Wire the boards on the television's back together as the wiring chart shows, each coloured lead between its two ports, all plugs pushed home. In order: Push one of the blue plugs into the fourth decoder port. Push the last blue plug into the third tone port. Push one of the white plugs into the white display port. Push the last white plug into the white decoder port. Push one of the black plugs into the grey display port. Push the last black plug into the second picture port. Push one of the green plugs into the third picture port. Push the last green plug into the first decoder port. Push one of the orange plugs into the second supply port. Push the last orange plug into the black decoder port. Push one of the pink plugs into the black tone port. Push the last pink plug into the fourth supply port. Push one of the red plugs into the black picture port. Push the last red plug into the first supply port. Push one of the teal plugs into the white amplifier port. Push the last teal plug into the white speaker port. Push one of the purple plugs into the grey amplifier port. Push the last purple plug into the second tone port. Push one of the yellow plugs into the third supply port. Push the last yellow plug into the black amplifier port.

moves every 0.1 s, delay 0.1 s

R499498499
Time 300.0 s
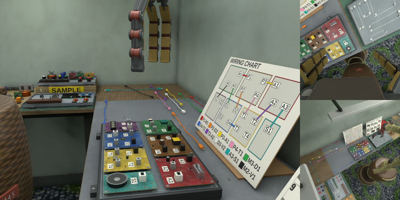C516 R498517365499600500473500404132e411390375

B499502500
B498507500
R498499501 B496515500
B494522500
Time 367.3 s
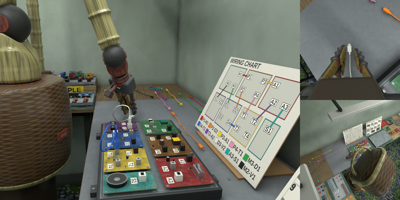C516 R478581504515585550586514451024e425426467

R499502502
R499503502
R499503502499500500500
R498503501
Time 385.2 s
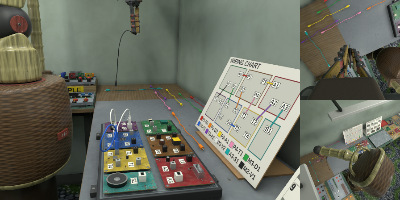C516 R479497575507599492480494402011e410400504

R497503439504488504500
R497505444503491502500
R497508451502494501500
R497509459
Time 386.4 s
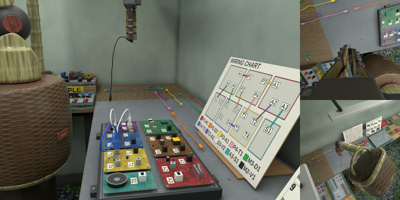C516 R478504534501600500498500400011e398393478

hold
hold
R498497499
hold
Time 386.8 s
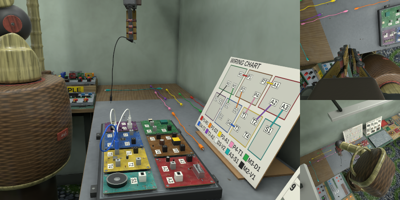C516 R478504534501600500498500400011e398393478

R498498499
hold
hold
hold
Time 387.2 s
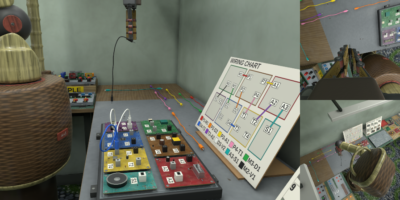C516 R477504534501600500498500400011e398393478

hold
hold
hold
hold
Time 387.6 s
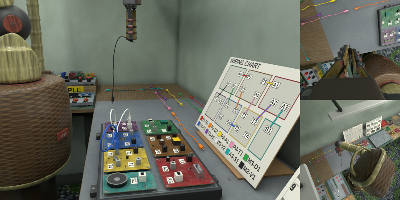C516 R477504534501600500498500400011e398393478

hold
hold
hold
hold
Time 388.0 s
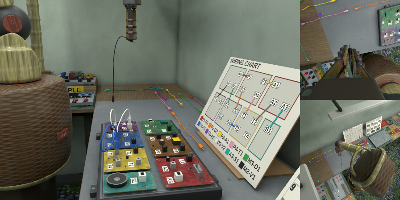C516 R477504534501600500498500400011e398393478

hold
hold
hold
hold
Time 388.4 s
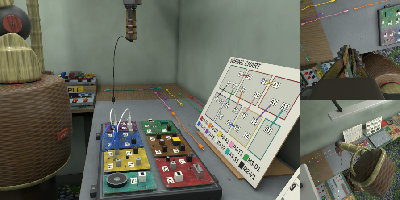C516 R477504534501600500498500400011e398393478

hold
hold
hold
hold
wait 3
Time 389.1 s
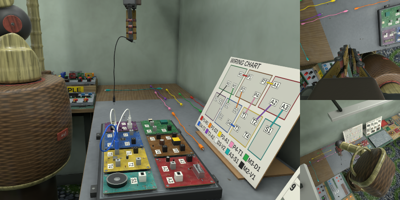C516 R477504534501600500498500400011e398393478

hold
hold
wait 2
R502503505
R506509511
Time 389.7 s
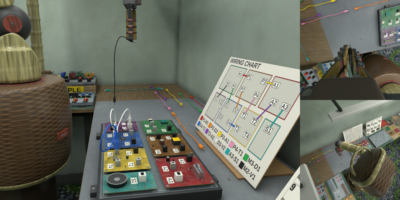C516 R478504534501600500498500400011e398393478

R509514508
R510516498
R509516482501500499500
R507516468
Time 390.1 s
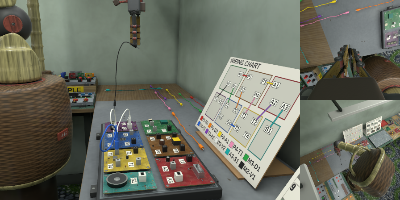C516 R482511536501600500498500400011e403395482

R504520460499500501500
R503525456496500506500
R502530456492500513500
R501533457490500519500
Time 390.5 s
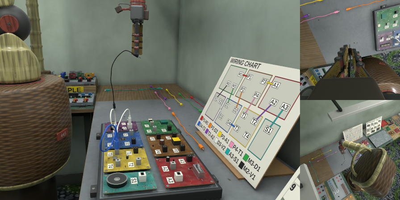C516 R484521518494600498498498400011e407396480

R500533458490500524500
R499531457492500527500
R499530457496501528500
R498529457499501528500
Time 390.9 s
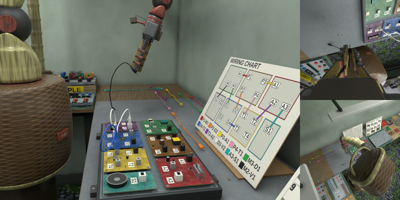C516 R485536500458590486501486401011e431406484

R497528457502502527500
R497527457504503527500
R497528456506504525497
R497530456507504522497
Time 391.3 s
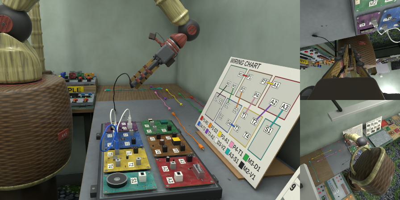C516 R485548482425566493502491400011e458426478

R496531463506503516500
R496531473504501510500
R496526484502500504500
R497521492500500500497
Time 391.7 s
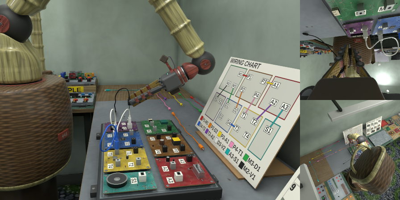C516 R484562467412548502498500400011e474447467

R498511497
hold
hold
R499498499500500500497
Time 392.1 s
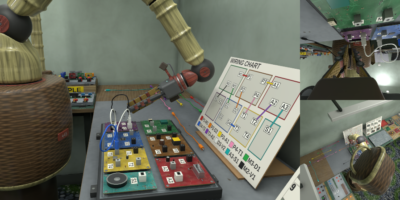C516 R484567466413549501498500400011e476452466

R499498499500500500497
R499499499500500500497
hold
R499499500500500500495
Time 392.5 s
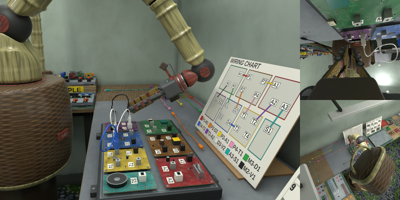C516 R484567466413549501498499400011e476452466

R499500500
R498503499
R498504499
R498504499
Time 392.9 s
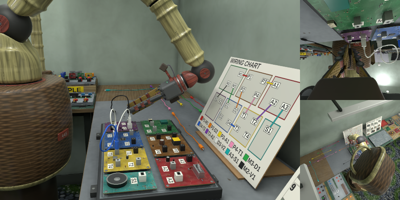C516 R484568466413549501498499400010e476453466

R499504499
R499503499
R499503500
R499503500
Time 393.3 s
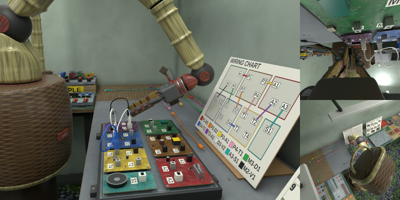C516 R484570466413549501498499400010e477454466

R498504499
R499504499500500499500
R499504499
R499505500
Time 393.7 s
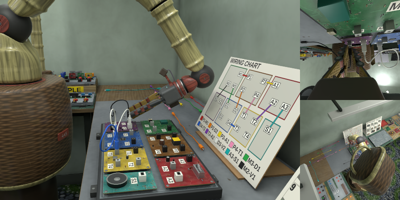C516 R484572466413549501498499400010e478456466

R498505500
R498506500
R498507500
R498507500
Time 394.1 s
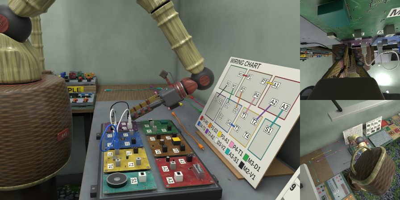C516 R484574466413548501498499400010e478458466

hold
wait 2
R498503499
R498501499
R499499499500500499511
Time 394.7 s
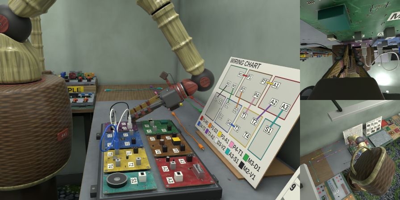C516 R484574466412548501498499400010e479459466

R499498499
hold
hold
R499498499501500499500
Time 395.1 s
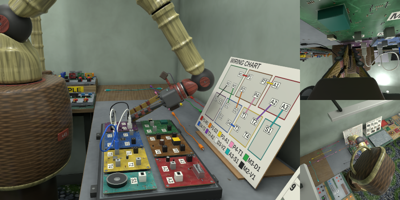C516 R484574466412548501498499400011e479458466

hold
R499497500
R505493500
R513486499
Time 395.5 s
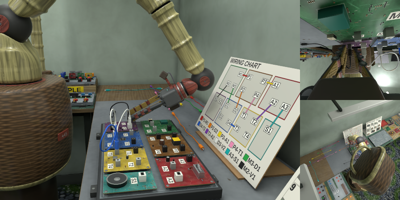C516 R484574466413549502498500400021e478458466

R518474499
R519463499
R513450499
R507441499501500500503
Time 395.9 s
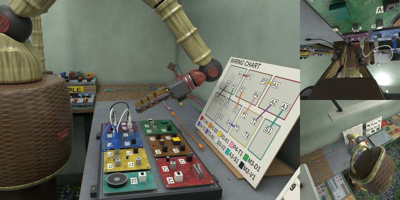C516 R492564466413549501498500400021e478454466

R502439499509498498500
R498443500518496495503
R495449503524495493500
R492458509527494492503
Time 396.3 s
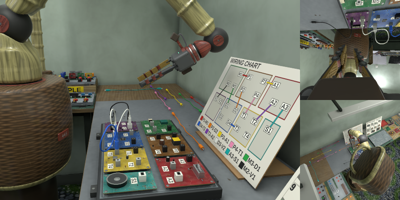C516 R494540466415552506501513401021e470437464

R487477518529494490500
R483496526529493488500
R481511528528492486500
R482519527527492485500
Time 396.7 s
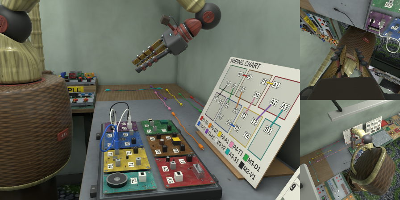C516 R489529474422559521516551415024e459424463

R483524524526492483500
R484526522525492482500
R484526522523491480500
R483527523522490478500
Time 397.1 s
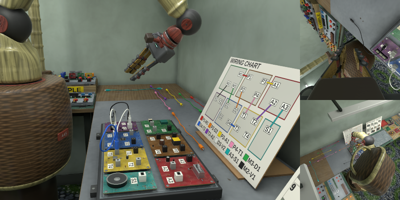C516 R482540485434565537540572444024e452420463

R482529525520489477500
R482530526517489476500
R482531528514489475500
R480533529511488475500
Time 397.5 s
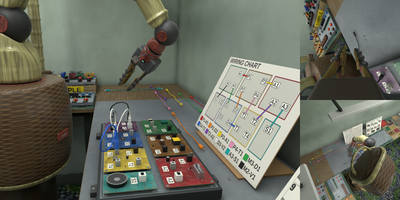C516 R475552496450572548570566475024e446419464

R479536531508487476500
R479537532506488478500
R482536528504491483500
R484533523502494489500
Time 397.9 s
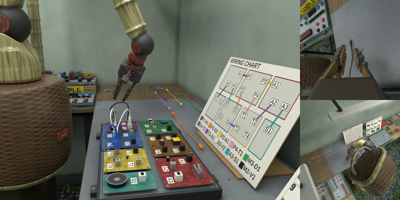C516 R466568510466579551592540498024e440420471

R488526516
R492519511500500498500
R495509505
R497502501
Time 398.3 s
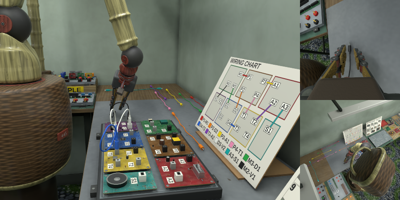C516 R462580518471581550595531504024e441427476

hold
hold
R498499501
R498500503499500500500
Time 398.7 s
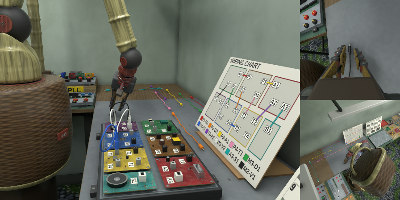C516 R461581518472582550595531504024e441427477

R497501504
R497501503499499500500
R497502502
R497503501
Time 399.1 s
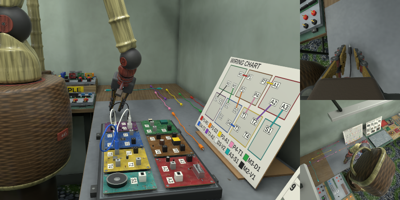C516 R460582520471582549595531504024e441428478

R497503501
R497503501
R497503501
R497502502
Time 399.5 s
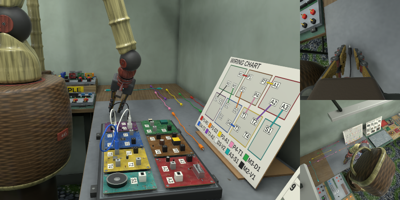C516 R460584520471582549595531504024e442429479

R498501502
R498501503
R498501503
R498502503
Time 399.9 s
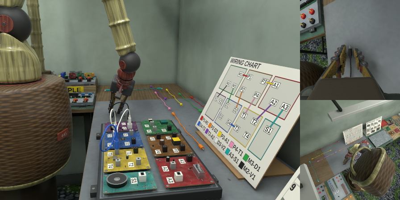C516 R459585522471582549595531504024e443430480

R499498499
R498498498
hold
hold
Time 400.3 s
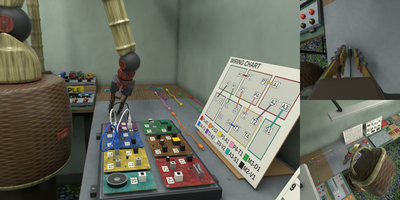C516 R459585522471582549595531504024e442430480

hold
hold
R499500499500500500484
R499502499
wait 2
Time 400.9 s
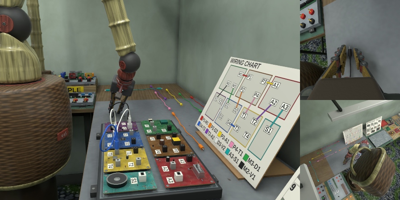C516 R459586522471582549595531504023e443430480

hold
hold
hold
R498499500500500500497
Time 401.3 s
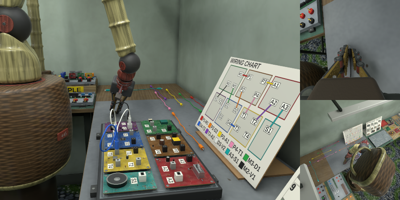C516 R459586522471582549595531504011e443431480

R498499500500500500497
R498499500500500500497
R499499500500500500497
R499497499500500500497
R500489498500500500497
R501479497500501500497
R503467494500504502497
R504459491499507506500
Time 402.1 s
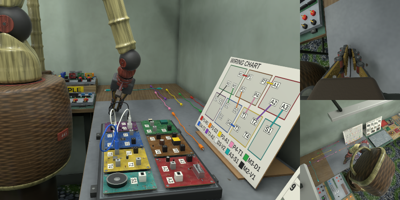C516 R459582521471582549595531503011e441427479

R507454488498513513497
R510454485498519519500
R512457482497522523500
R513462479495522524500
